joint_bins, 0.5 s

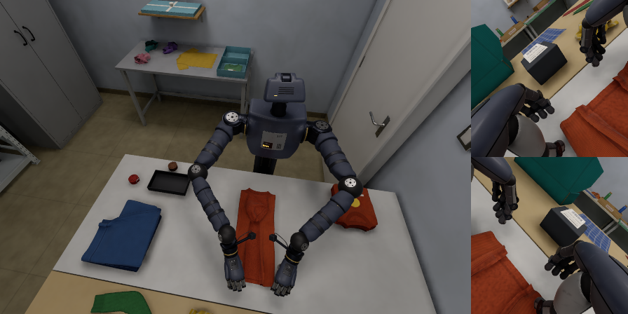R joints 78 24 -87 64 64 -39 29, 739 -86 852, 13 12 -98, 92 35 17, 44, tips 15 17 124, 21 76 125, 4 76 125, -12 76 121, -28 79 109. L joints 92 21 -114 68 63 -31 57, 730 69 852, 15 -11 -98, -95 26 -17, 43, tips 15 -18 124, 21 -76 126, 4 -76 125, -12 -77 122, -27 -79 110. Torso joints 624. Base. Camera 924 -94 1908, -62 -8 -78, -15 99 2

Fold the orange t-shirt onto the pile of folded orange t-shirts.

125 151 129 146 118 127 141 117 128 128 128 128 128 128 128 128 128 128 128 128 128 128 128 126 105 127 107 148 132 109 116 128 128 128 128 128 128 128 128 128 128 128 128 128 128 128 129 128 128 138
